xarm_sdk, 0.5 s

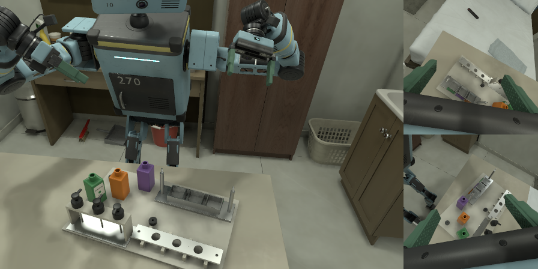R 459 -66 454, -21 72 -66, 73 56 38, 110. L 387 404 481, 79 -1 -61, 18 -95 24, 110. Base. Camera 1154 327 807, -81 -5 -58, -11 99 6
right.set_servo_cartesian([459.2, -66.4, 454.4, 150.2, -40.1, 147.9])
right.set_gripper_position(850)
left.set_servo_cartesian([386.9, 404.3, 480.7, 158.3, -48.7, 27.3])
left.set_gripper_position(850)
base.move(0.0, 0.0, 0.0)

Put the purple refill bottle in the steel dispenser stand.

right.set_servo_cartesian([456.8, -66.2, 455.7, 150.1, -40.0, 147.9])
left.set_servo_cartesian([384.5, 404.6, 481.6, 158.2, -48.8, 27.4])
base.move(49.6, 21.0, 3.1)
